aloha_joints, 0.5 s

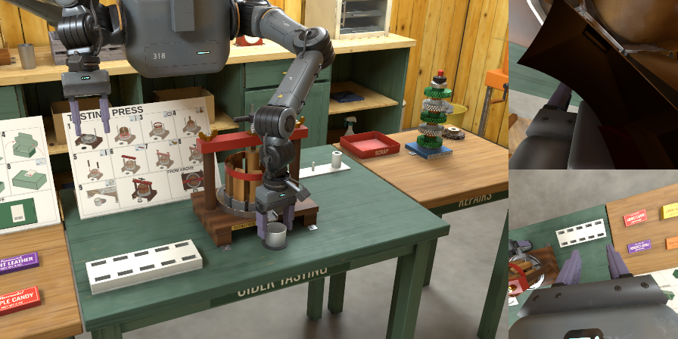R joints 139 52 -130 117 -68 8 -29, 503 -300 1123, 34 -1 -94, -1 -100 0, 48. L joints 86 12 -116 65 -63 7 -21, 565 109 824, 0 0 -100, -22 97 0, 70. Torso joints 584. Base. Camera 1601 -339 1518, -85 32 -42, 35 94 1
[1.505, 0.206, -2.031, 1.141, -1.108, 0.131, -0.363, 0.74, 2.431, 0.912, -2.267, 2.051, -1.189, 0.140, -0.506, 0.51, 0.584, 0.000, 0.000, 0.000]

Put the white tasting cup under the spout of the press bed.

[1.705, 0.415, -1.960, 1.491, -1.208, 0.077, -0.317, 0.74, 2.432, 0.913, -2.267, 2.050, -1.190, 0.141, -0.507, 0.51, 0.584, 0.000, 0.000, 0.000]
